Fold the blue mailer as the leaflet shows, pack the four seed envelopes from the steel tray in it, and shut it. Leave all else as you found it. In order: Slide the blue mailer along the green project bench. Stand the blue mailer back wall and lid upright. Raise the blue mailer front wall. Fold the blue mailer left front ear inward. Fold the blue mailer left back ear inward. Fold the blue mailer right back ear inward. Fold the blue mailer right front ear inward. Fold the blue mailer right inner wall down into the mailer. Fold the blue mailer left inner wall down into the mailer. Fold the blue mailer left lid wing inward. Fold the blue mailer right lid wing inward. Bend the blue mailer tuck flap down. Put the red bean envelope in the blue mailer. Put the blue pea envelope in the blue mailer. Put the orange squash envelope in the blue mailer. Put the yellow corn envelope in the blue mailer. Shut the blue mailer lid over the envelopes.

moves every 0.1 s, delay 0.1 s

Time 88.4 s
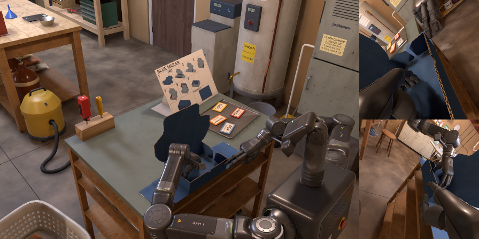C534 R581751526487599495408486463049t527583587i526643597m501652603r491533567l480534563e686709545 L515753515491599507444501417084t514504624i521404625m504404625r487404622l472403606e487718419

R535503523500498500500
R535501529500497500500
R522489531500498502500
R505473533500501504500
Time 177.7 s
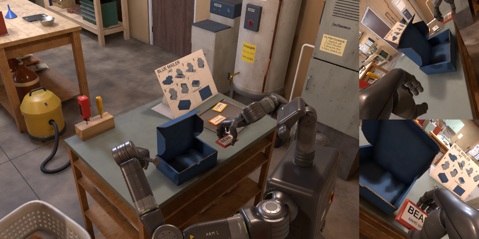C534 R551726540498600503431497573054t515512625i521580625m504580625r488578621l473577609e610698582 L466720484497599512474511404024t515473625i521434626m504434626r487433622l472431609e493714400

R450502471e459461476
R450502476e464461473
R452502486e472472477
R451502496e474487480
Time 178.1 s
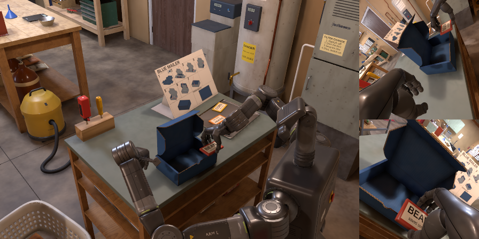C534 R532727529499600503432497573054t515512625i521580625m504580625r488578621l473577609e596684572 L466720484497599512474511404024t515473625i521434626m504434626r487433622l472431609e494714400

R455506504e478502486
R460511507e480510489
R470518508e486514494
R482525507e491516498
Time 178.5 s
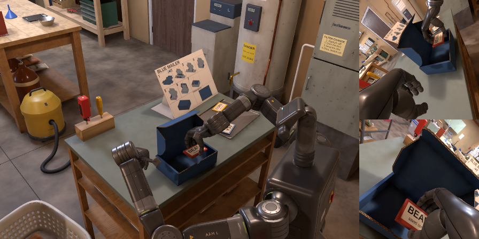C534 R515730529499600503432497573054t515512625i521580625m504580625r488578621l473577609e588685566 L466720484497599512474511404024t515473625i521434626m504434626r487433622l472431609e493714400

R492531507
R496533506
R498531505
R499527503e498521502
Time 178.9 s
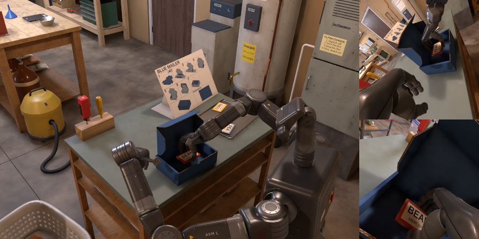C534 R511742531498600502431497573054t515512625i521580625m504580625r488578621l473577609e587692567 L466720484497599512474511404024t515473625i521434626m504434626r487433622l472431609e493714400

R500522501e498518501
R501518500
R502513500
hold
